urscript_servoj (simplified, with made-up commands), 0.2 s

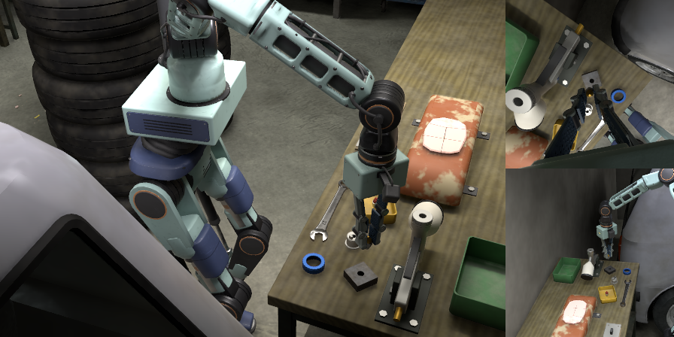R joints 69 50 50 95 -45 57 -131, 467 -302 123, 0 -1 -100, -78 -62 0, 16. Torso joints 403. Base. Camera 495 -1119 899, -23 76 -61, 96 26 -4
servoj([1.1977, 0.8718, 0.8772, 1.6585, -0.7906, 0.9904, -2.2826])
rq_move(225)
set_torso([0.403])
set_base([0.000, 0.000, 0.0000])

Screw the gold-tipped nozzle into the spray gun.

servoj([1.2010, 0.8509, 0.9641, 1.5747, -0.7618, 1.1260, -2.4522])
rq_move(255)
